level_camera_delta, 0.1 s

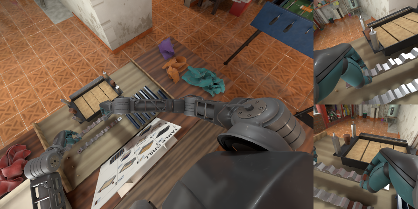R -308 650 192, -36 87 -33, -67 0 74, 5, tips 15 32 124, 16 61 125, 7 45 63, -10 42 56. L -440 654 71, 18 97 18, 68 1 -73, 5, tips 16 -33 124, 16 -61 125, 7 -45 63, -10 -42 56. Base. Head -50 68. Camera 1558, 0 93 37, 100 0 0

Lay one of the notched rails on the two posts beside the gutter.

R498464505499500500495t503529487i505472487m500500500r500500500 L499462504500500500495t503470487i506530485m500500499r500499499 B500500500
